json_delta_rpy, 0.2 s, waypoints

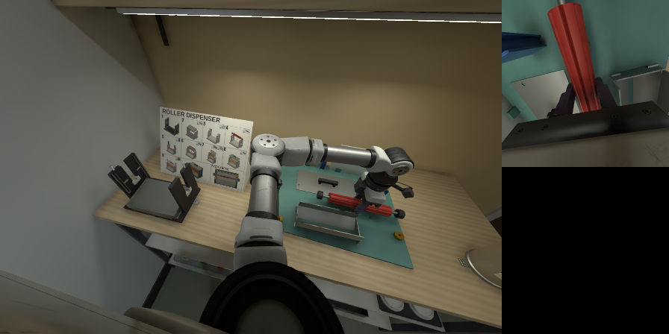R 673 -292 52, 0 0 -100, -100 5 0, 38. Base. Head 14 46. Camera 248 19 604, 67 17 -72, 24 -97 0

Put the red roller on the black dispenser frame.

{"arm": {"position": {"x": -0.4, "y": -0.2, "z": 16.5}, "grip": 0.00}, "base": {"forward": -0.3, "left": 0.0, "turn_left": 0.0}}
